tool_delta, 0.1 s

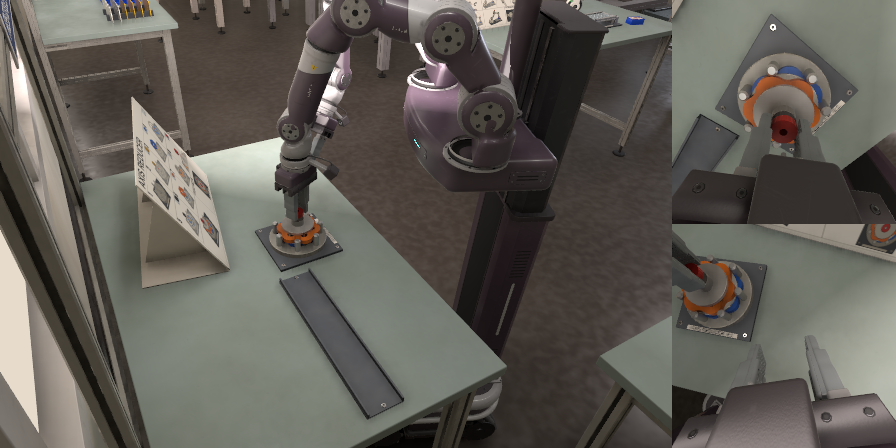R -73 674 1151, -38 82 -43, -75 0 66, 46. L -75 707 961, 0 100 0, 57 0 82, 28. Base. Camera 804, 1 61 79, 100 -2 0

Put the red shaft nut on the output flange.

R500500500 L499500502500500552472 B500500500
